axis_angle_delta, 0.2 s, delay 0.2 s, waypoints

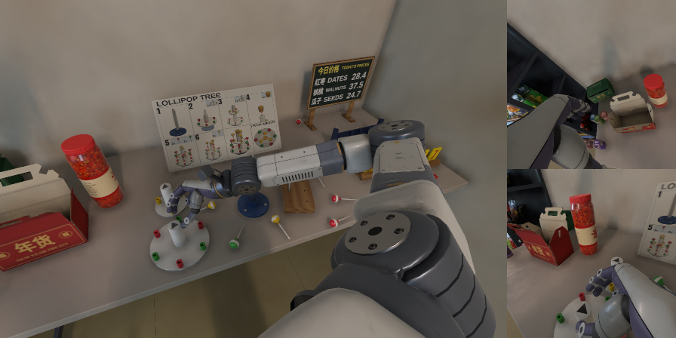R 516 -228 114, 10 69 -72, 99 -13 0, 47, tips 15 16 124, 23 78 125, 6 78 125, -10 40 66, -21 39 60. L 623 80 547, 0 0 -100, -100 0 0, 96, tips 15 12 123, 21 -106 124, 4 -106 125, -13 -107 122, -28 -104 102. Base. Head -48 42. Camera 105 -63 632, 50 -56 -66, -75 -66 0

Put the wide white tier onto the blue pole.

right position: 0.2 0.2 -0.4; rotation: -0.67 0.54 -0.52 0.9; gripper: 4.7; thumb: 0.0 0.0 0.0; index: 0.0 0.0 0.0; middle: 0.0 0.0 0.0; ring: 0.0 0.0 0.0; little: 0.0 0.0 0.0
left position: 0.0 0.0 -0.1
base: 0.0 0.0 0.0
head: 0.2 0.0
